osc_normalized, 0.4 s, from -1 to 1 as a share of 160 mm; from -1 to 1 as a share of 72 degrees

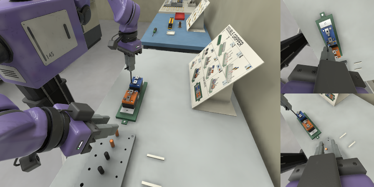R 449 -249 187, 33 63 -71, 88 -47 -1, 26. L 402 63 165, 1 1 -100, 88 -47 0, 4. Base. Camera 580 -408 471, -20 71 -68, 96 27 0

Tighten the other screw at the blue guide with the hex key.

[0.000, 0.000, 0.000, 0.000, 0.000, 0.000, 0.44, 0.002, -0.002, 0.072, 0.000, 0.000, 0.000, 1.00, 0.000, 0.000, 0.000]
